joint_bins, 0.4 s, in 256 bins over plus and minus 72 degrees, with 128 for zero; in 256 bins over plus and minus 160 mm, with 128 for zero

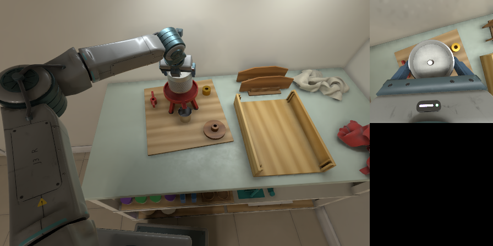R joints -37 78 -81 90 -79 -63 -55, 734 -52 964, 47 -2 -88, -4 -100 0, 104. Torso joints 584. Camera 151 -135 1470, 56 7 -83, 7 -100 -4

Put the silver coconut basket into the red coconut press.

129 132 133 128 133 133 125 216 128
